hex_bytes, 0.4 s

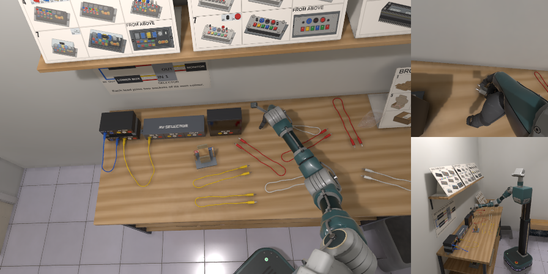R 170 1233 646, -28 96 -2, 46 15 87, 54, tips 15 0 124, 15 94 125, 7 44 74, -10 40 66, -21 39 59. Base. Camera 1276, -9 91 42, 100 10 0

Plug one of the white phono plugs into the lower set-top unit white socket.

81E8078C682B8078076EB800800800800800800800800800800800800800800800800800800
